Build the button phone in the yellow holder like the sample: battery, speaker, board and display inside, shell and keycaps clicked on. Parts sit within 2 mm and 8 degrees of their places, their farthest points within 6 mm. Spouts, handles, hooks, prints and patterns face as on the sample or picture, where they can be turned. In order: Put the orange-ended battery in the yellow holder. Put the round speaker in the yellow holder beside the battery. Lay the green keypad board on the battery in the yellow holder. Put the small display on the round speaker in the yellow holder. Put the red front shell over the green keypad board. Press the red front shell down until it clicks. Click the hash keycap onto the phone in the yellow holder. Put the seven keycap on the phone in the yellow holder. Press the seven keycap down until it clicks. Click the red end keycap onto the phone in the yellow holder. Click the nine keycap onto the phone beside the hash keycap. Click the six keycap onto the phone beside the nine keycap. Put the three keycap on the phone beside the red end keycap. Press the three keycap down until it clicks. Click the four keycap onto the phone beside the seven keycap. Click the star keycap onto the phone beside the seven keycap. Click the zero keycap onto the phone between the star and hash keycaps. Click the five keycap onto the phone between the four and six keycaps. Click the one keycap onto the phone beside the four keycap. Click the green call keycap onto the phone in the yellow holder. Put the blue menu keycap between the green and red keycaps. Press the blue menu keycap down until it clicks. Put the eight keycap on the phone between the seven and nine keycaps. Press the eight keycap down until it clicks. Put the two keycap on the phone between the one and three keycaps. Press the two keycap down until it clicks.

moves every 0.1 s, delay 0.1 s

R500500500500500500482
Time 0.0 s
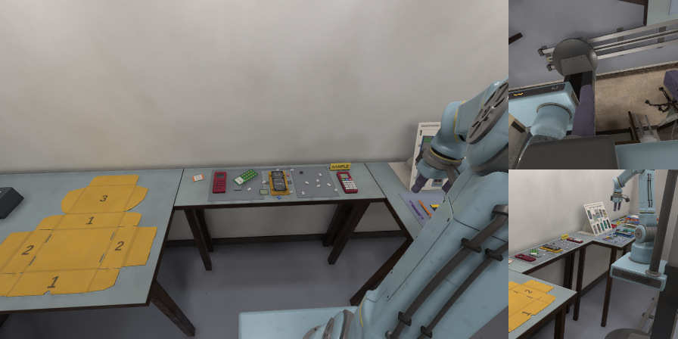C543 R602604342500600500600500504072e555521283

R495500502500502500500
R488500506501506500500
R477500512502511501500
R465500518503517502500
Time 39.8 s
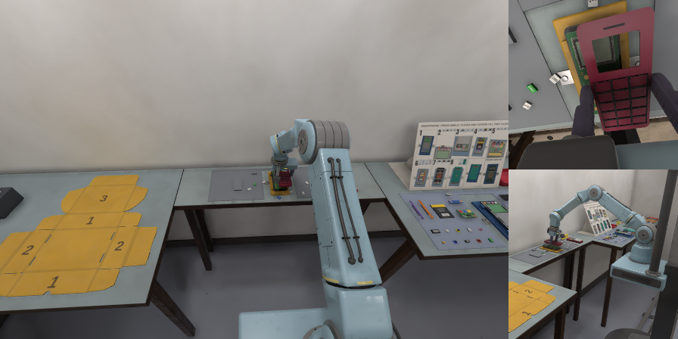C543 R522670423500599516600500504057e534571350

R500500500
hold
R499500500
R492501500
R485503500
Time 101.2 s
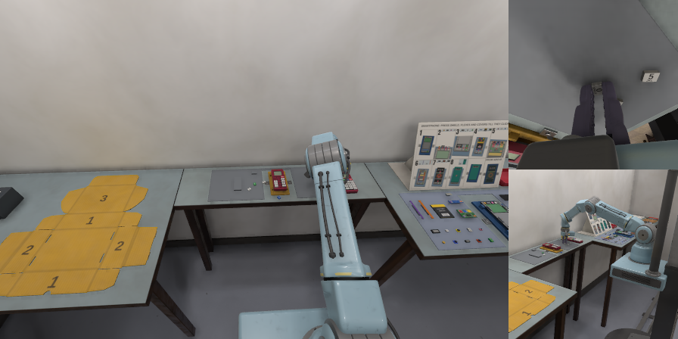C543 R569681427500600500581500442010e543593359

R495485498500494500495
R489484496500486500500
R481483493500474500500
R475484490500464500500
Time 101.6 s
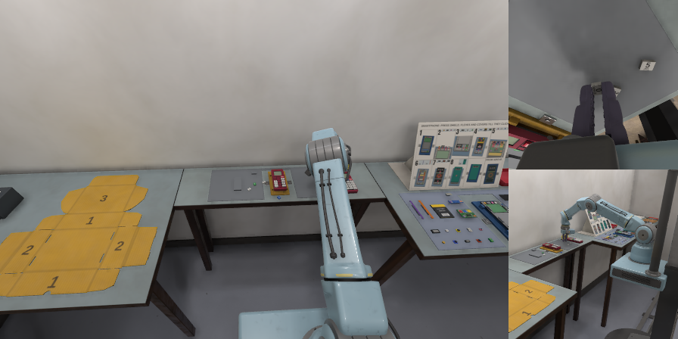C543 R567675426500600500587500450009e542587357

R470485489500458500500e487475490
R469487489500455500500e488477490
R467491488500454500500e492478490
R468495487500455500500
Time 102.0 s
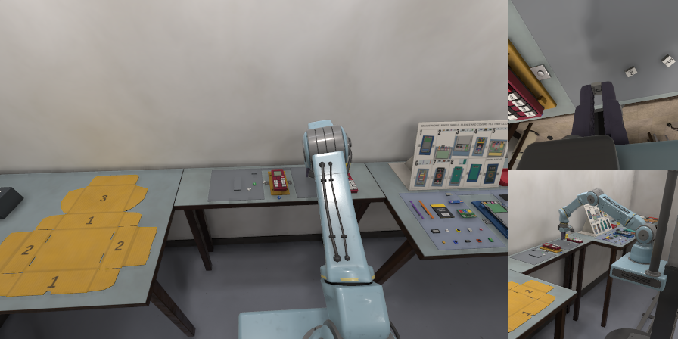C543 R555668422500600500600500509009e537576353

R469499488500455500500
R468502488500454500500
R468504488500454500500
R468504488500455500500
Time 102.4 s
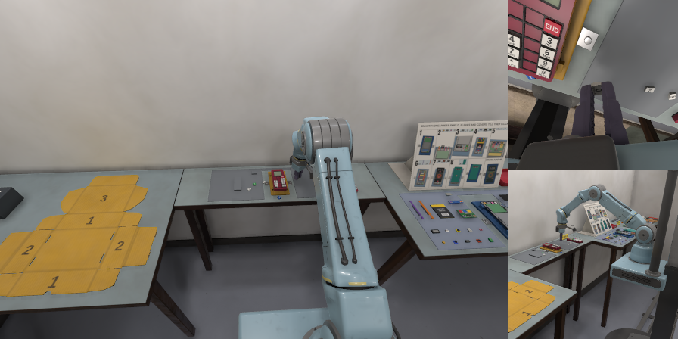C543 R541668416500600500571500570009e535570349

R470504489500457500500
R473504490500461500500
R479503492500470501500
R487502494500481501500
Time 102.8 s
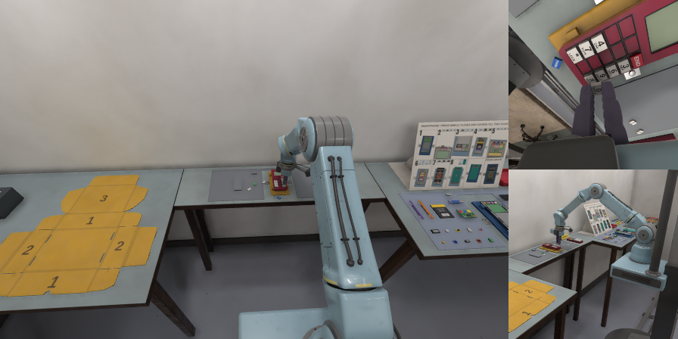C543 R528670411501600500514500599009e534567348

R494501498500491500500
hold
hold
R501500500500500500500
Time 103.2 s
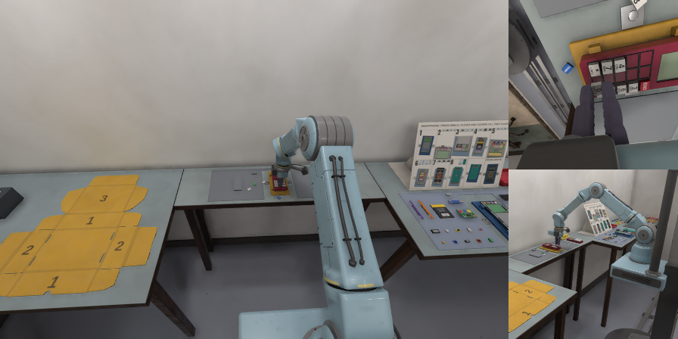C543 R524670410500600500496500600009e534567348

hold
R501503500
R501505500499500499500
R501506500
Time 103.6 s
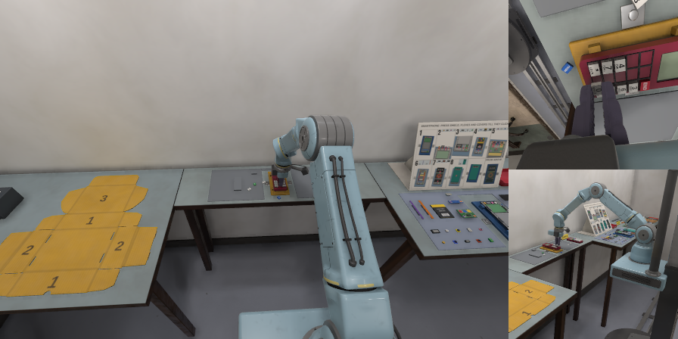C543 R524671410500600500495500600009e534567348

R500506501
R501508501
R500511500
R500513500
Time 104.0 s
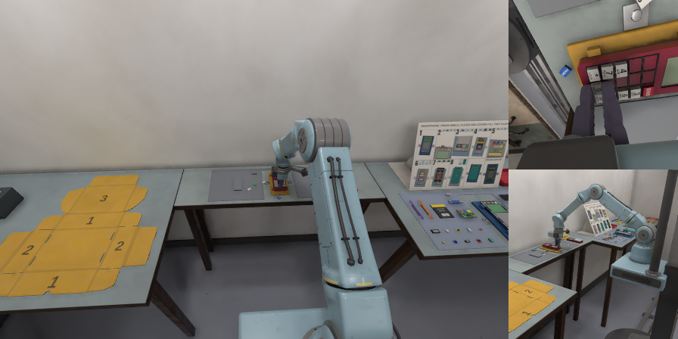C543 R524673410501600499495501600009e534569349

R501517500
R501518500
R501516500499500500510
R501508500499500500505
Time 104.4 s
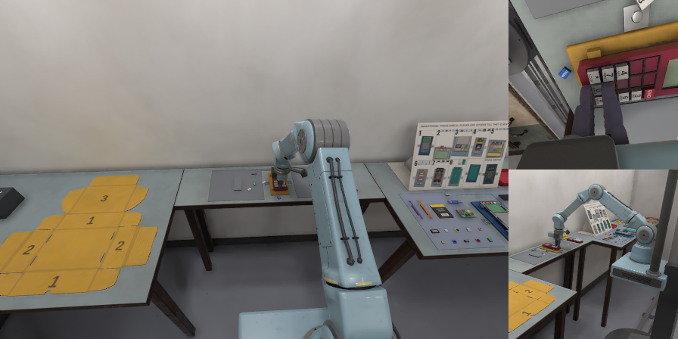C543 R524674411501600500495500600009e534570350

R501500500
R501498501
hold
hold
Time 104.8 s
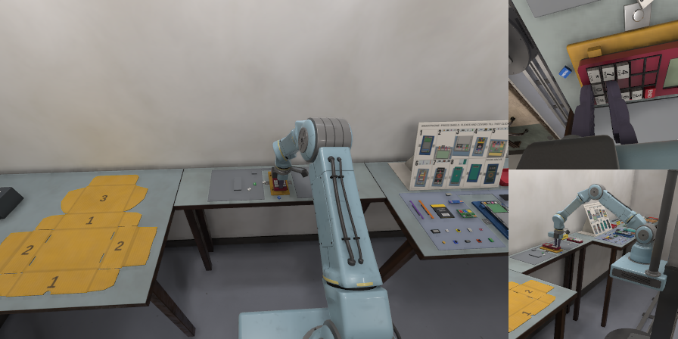C543 R525673410501600500495500600014e534569349

hold
hold
hold
R500494500
R501488500500501500500
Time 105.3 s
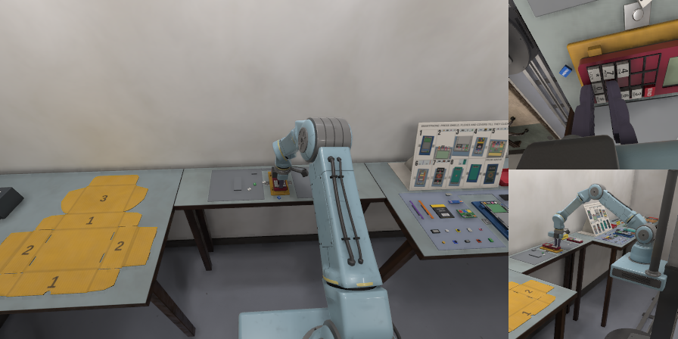C543 R525673410501600500495501600014e534569349

R508485501500504500500
R518486503500508500500
R533489505500514500500
R545493507500520500500
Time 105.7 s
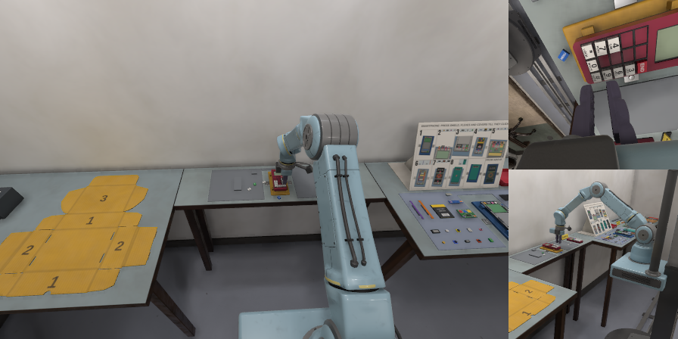C543 R530667411501600500504500600014e536566347

R554498508500524500500e520504502
R557502508500526500500
R557507508501525500500
R557511508501525500500
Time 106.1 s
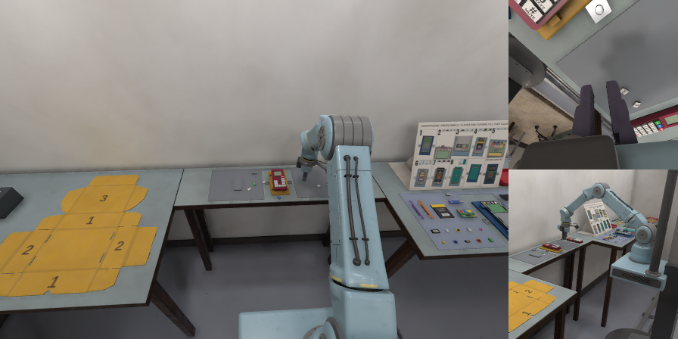C543 R553666414501600500540500592014e545567348

R554514508500524500500
R550514508500522500500
R537512505500516500500
R525509503501511500500
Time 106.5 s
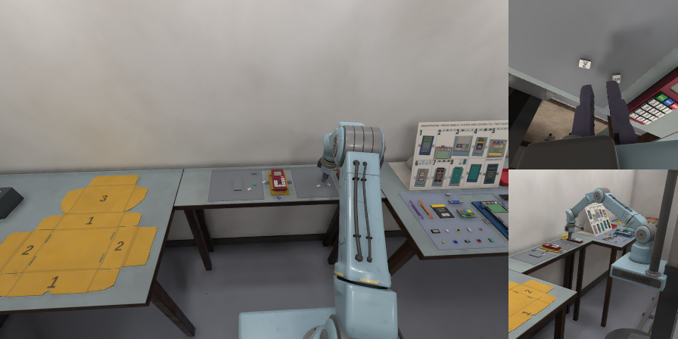C543 R576672417500600500568500573014e556575351

R511505502501505500500
R504501501
R500499500500500500500
hold
R500501500
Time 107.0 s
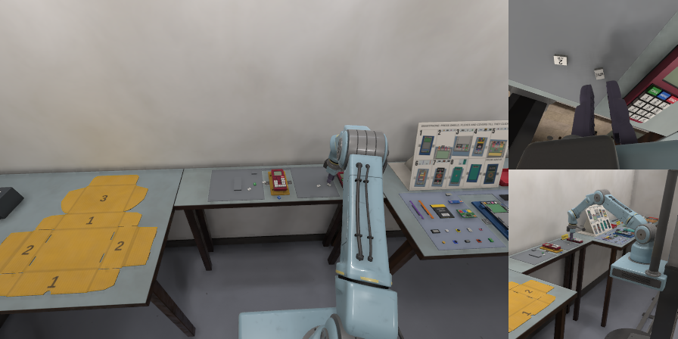C543 R581674418500600501573500568014e560579352

R500509501
R501516501
R501516501500501500500
R500511501
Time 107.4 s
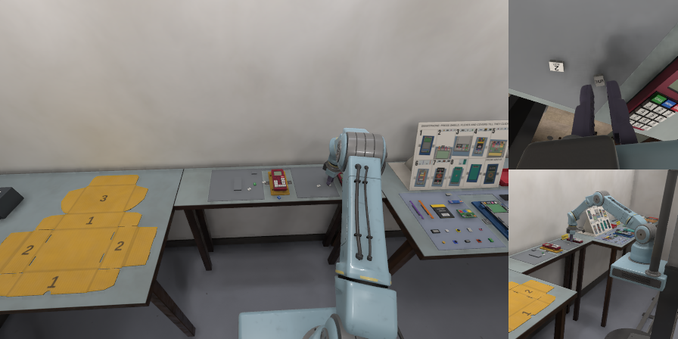C543 R581678418500600500573500568014e560581353

R499507500
R499504500500500500495
R501502500
R501500501
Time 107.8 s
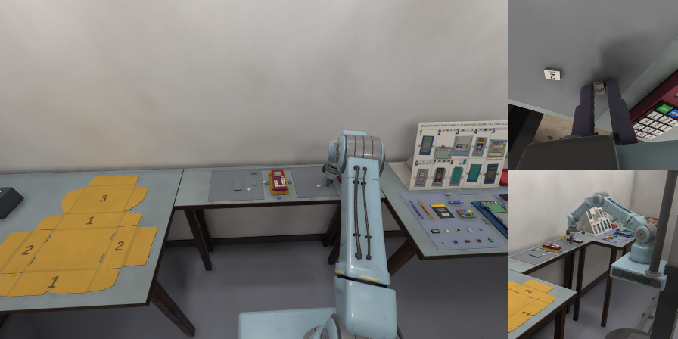C543 R581681418500600501574500568012e560583354

R501500501
R501500500500500500497
R500500500
hold
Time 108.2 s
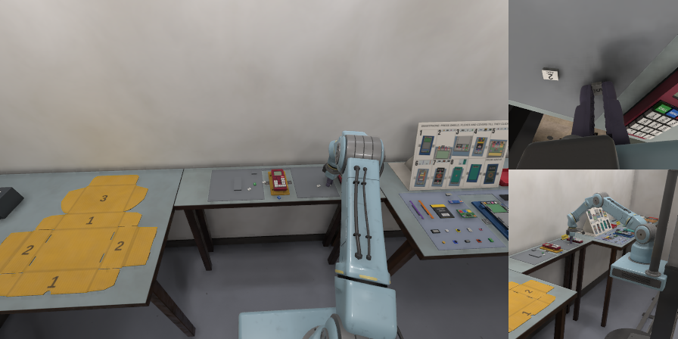C543 R581681418500600501574500568010e560584354

hold
hold
R500493500
R499486500500499500500
R492482499500496500500
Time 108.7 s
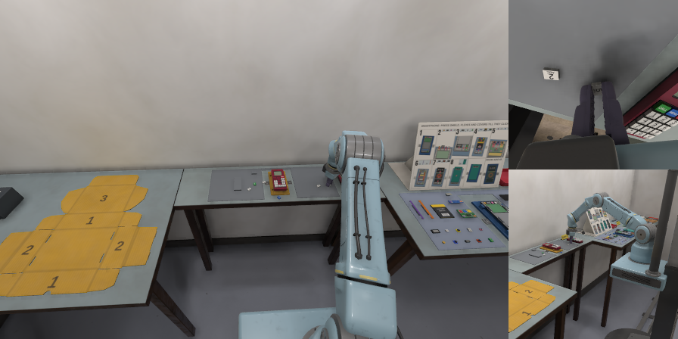C543 R581680418500600501574500568009e560583353

R481482499499492500500
R466480499500485500500
R454483499500480500500
R447487498500477500500
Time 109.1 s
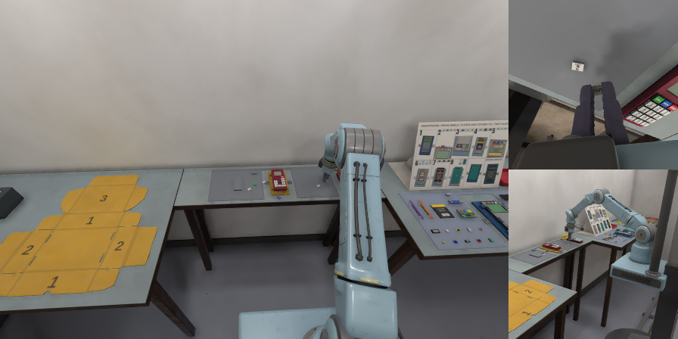C543 R573671418500600500564500577009e556576351

R442491498500475500500
R441497498500475500500
R442502499500475500500e471498501
R444506499500476501500
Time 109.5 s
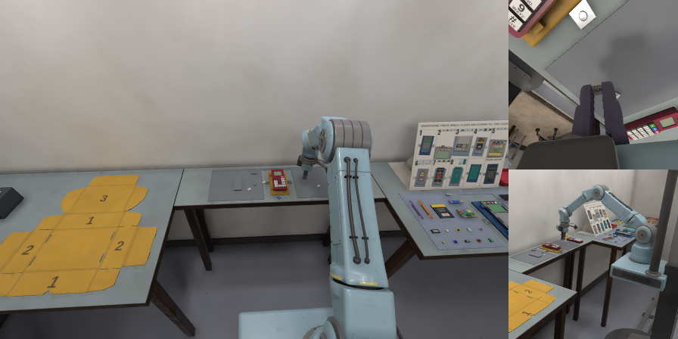C543 R548667418500600501533499594009e545570350

R449506498500478500500
R464505498500484500500
R475503499500489500500
R488501500
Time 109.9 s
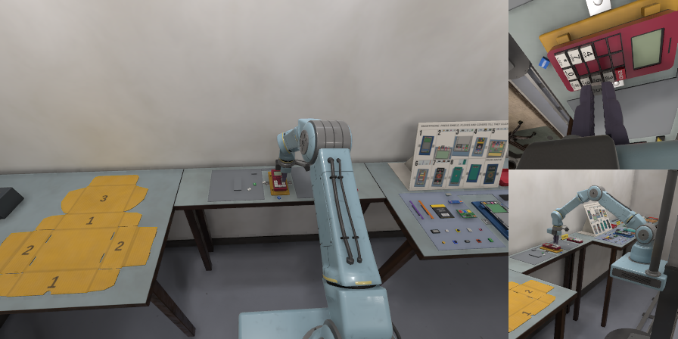C543 R527670417500600500501500600009e535572350

R496500500500499501500
hold
R501500500500500500500
hold
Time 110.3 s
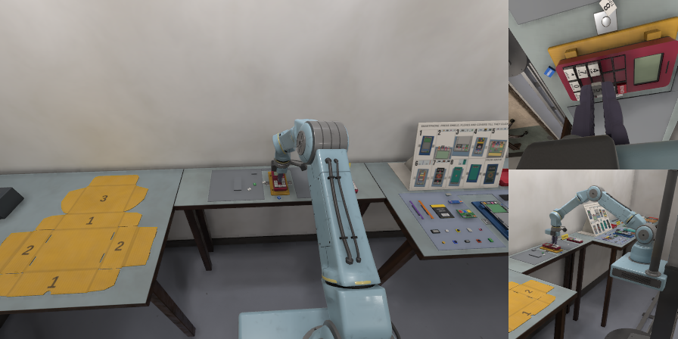C543 R524670417499600500497500600009e534572351

R500503501
R501506501
R501507500
R500506500500499500500
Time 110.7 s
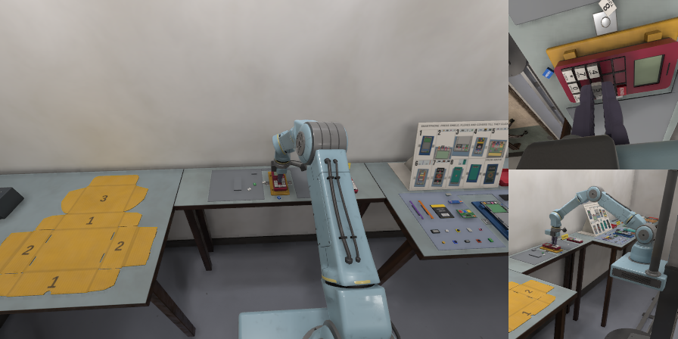C543 R524672417500600500496500600009e534573351

R500508500
R500510500
R500513500
R500517500
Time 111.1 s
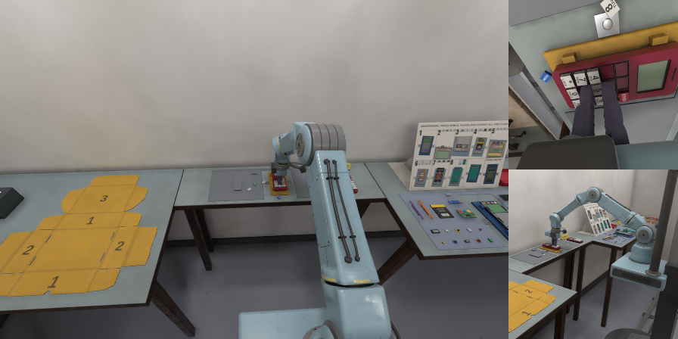C543 R524674417500600501495499600009e534574352

R501518500
R501516500499500500505
R501508500
R500500500
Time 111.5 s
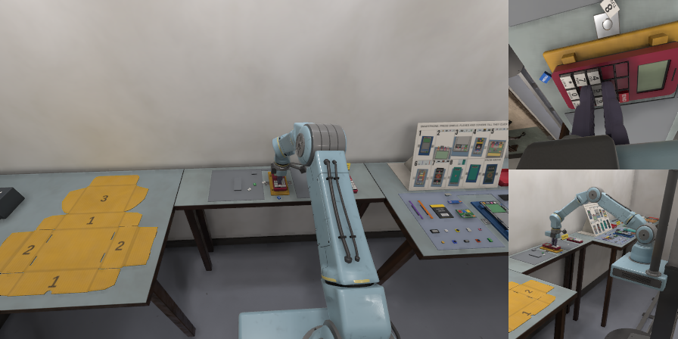C543 R524674418499600501496499600009e534574353

R500499500
hold
hold
hold
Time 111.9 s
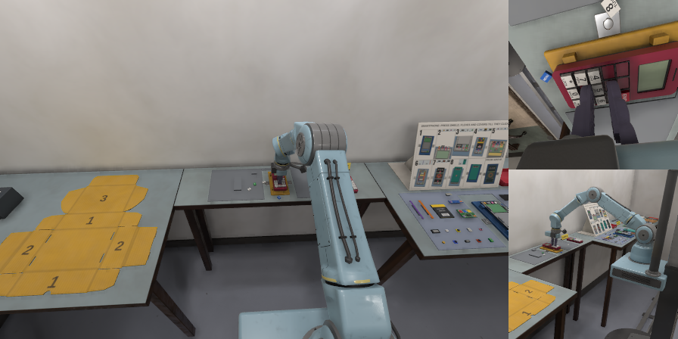C543 R524673417500600500496500600015e534574352

hold
R500493500
R499487500500501500504
R493484499500505499500
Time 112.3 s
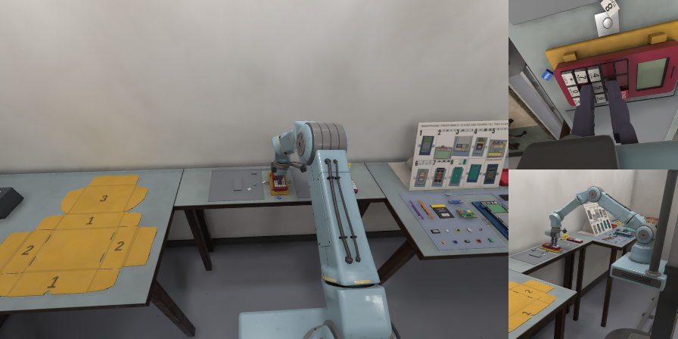C543 R524672417499600500496500600015e534573351

R485486498500511499500
R473491497500519500500
R462496495500527500500
R455503494500532500500
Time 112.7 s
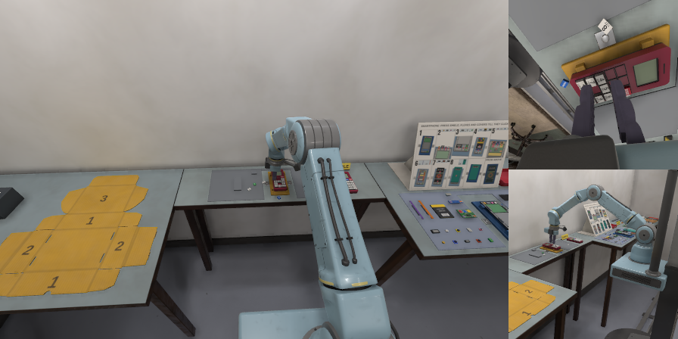C543 R515667416500600501517499598019e528570349

R453507493500534500500
R456512494500532500500
R460515495500529500500
R469514496500523500500
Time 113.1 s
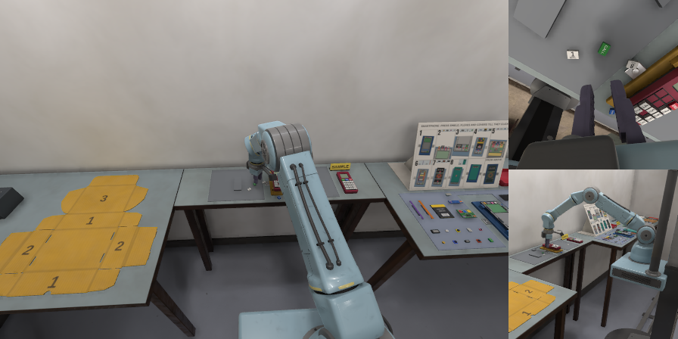C543 R495670413500600501562500579019e513573347

R480509497500515500500
R490505498500507500500
hold
R501500501500500500500
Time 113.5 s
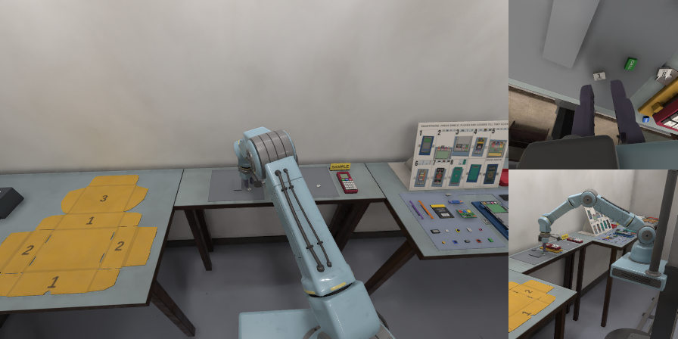C543 R488674412500600501576499565019e505577346

hold
R500501500
R500509499
R499515499
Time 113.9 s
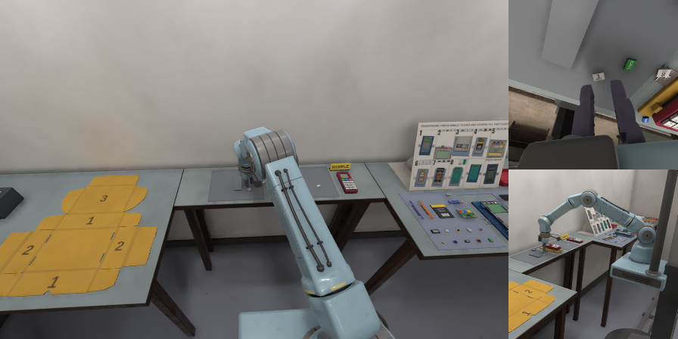C543 R488674412500600501576499565019e504577346

R500516500
R500511500
R500507500
R500504500500500500493
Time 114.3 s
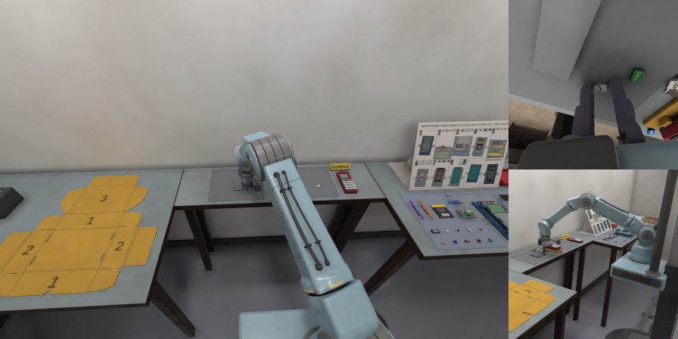C543 R488680412500600500576500565019e504580348

R500501501
R501500501
hold
hold
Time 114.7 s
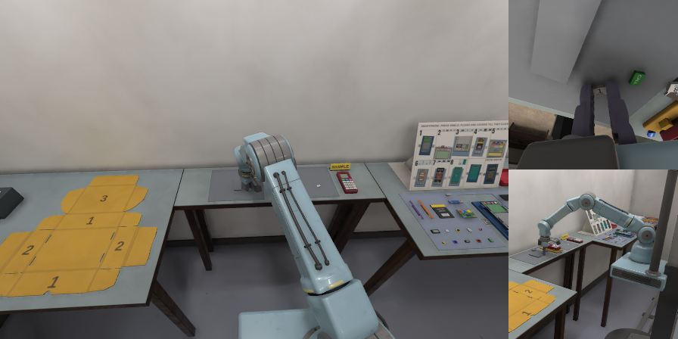C543 R488681412500600501576500565014e504581348

R500500500500500500497
hold
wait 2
R500491500500500500493e498495497
R501481500500501500493e499489495
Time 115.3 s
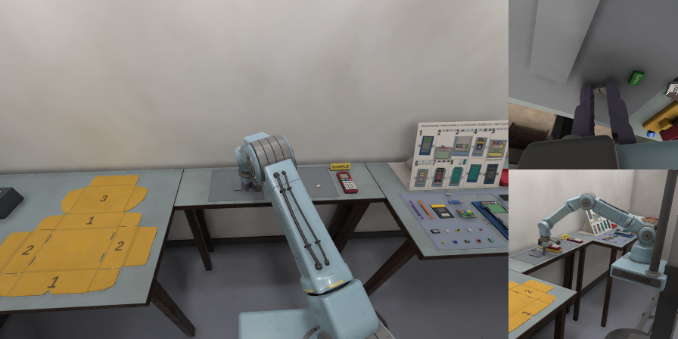C543 R488681412500600501576500565014e504581348

R508475502500505500493e503485494
R518477506500511500500
R532481511500520500500
R543488515500528500500
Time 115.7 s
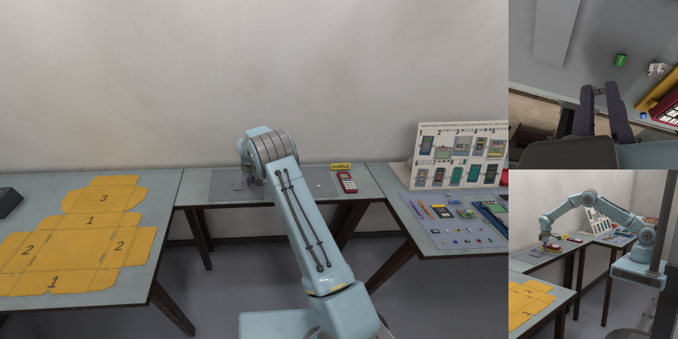C543 R492671413500600501581499559013e505576346

R548496517500532500500
R547502516500530500500
R537504512500524500500
R524504508500516500500
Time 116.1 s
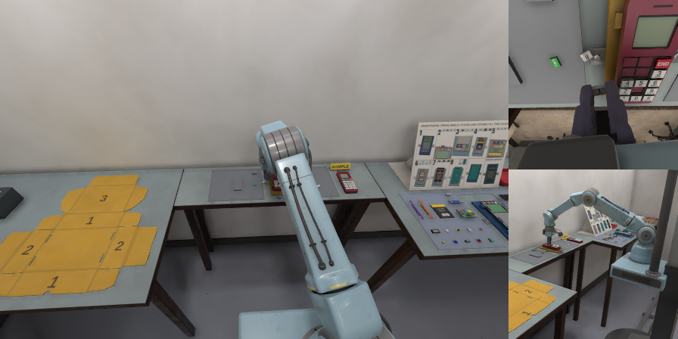C543 R511669420500600501598500519013e513576349

R511502503500508500500
R503501501
hold
hold
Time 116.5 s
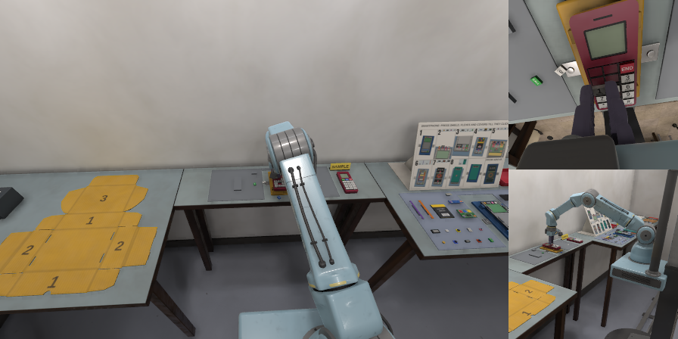C543 R518670422500600501600500503013e516578351

hold
R499503499
R499506499
R499507500
R500507500
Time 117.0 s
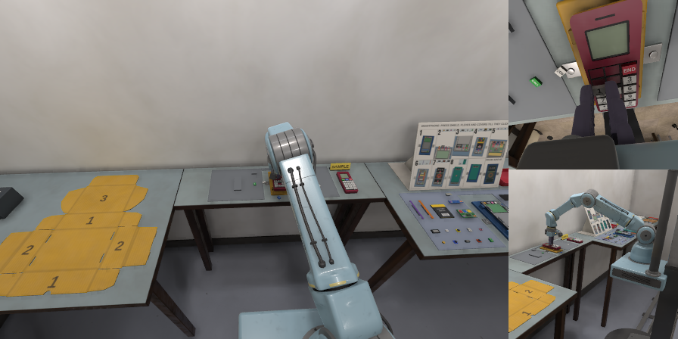C543 R518671422500600501600500504013e516579351

R500508500
R500510500
R500514500
R500518500
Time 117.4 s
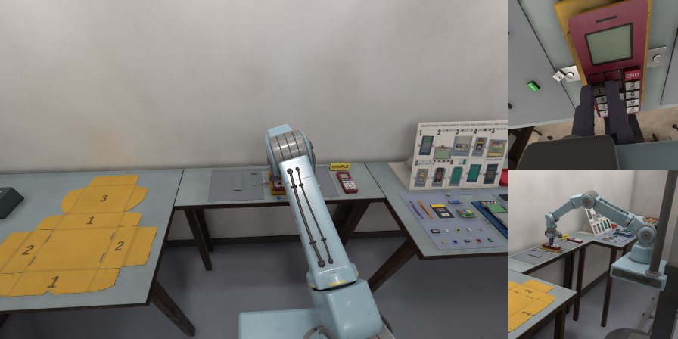C543 R518673422500600501600500504013e516580352

R500518500
R500517500499499500510
R500509500499499500505
R499501500
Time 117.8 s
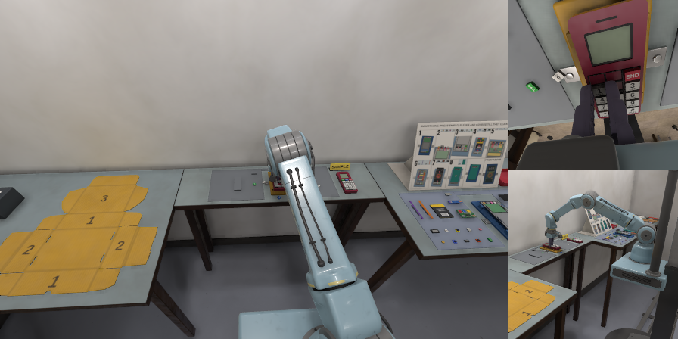C543 R518674423501600501600499504015e515581353

R499499500500500501500
hold
hold
hold
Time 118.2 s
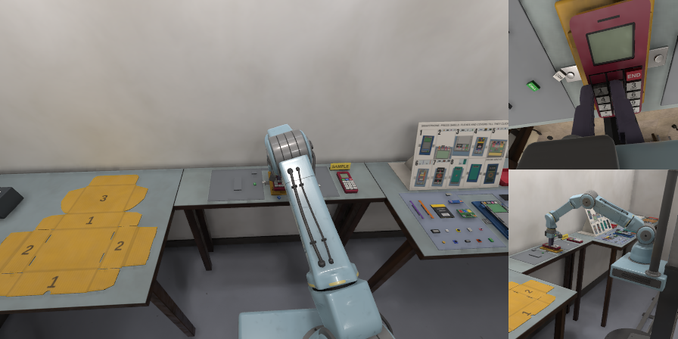C543 R517673422500600500600500504018e516580351

hold
R501494500
R500489500500501500500
R496487500500508500500
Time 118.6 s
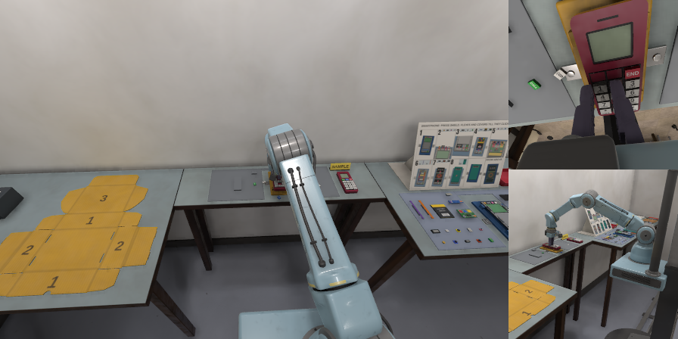C543 R518672422500600501600500504018e516579351

R490488501500516500500
R483492501500528500500
R478496501500540500500
R473503501499547500500
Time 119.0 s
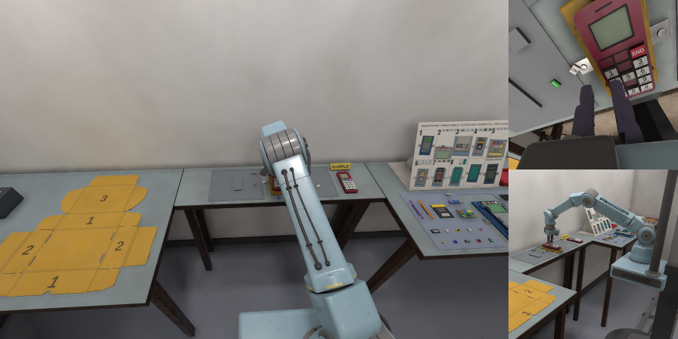C543 R512667422500600501596500471018e512578350

R473507502499548500500
R474510502499547499500
R475511501500545499500e474522497
R481510501500533500500e481518497
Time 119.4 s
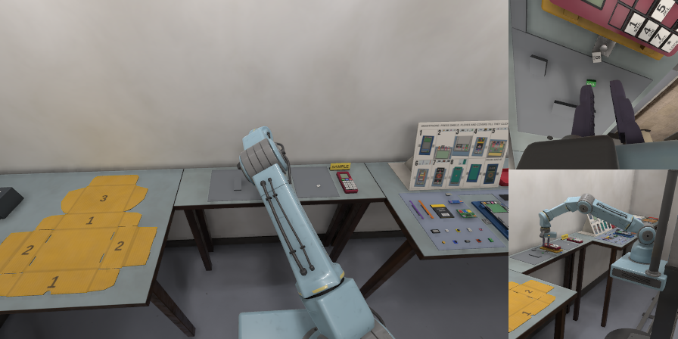C543 R500670423501600499554499416018e500585348

R488508501500522500500
R495504501500511500500
hold
R500500500
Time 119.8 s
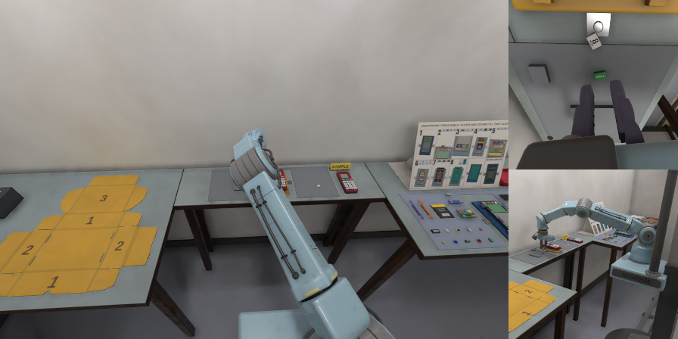C543 R496673423501600499528499404018e495591347

hold
R500500500
hold
R500505500
R499514500501500500500
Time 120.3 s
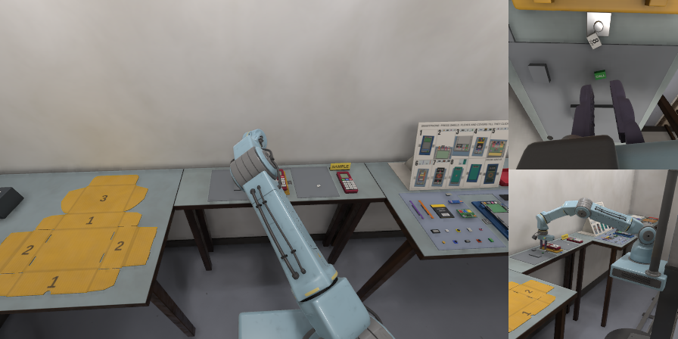C543 R496673423500600500529499404018e495591347

R499518500
R499515499
R500509499
R500505500
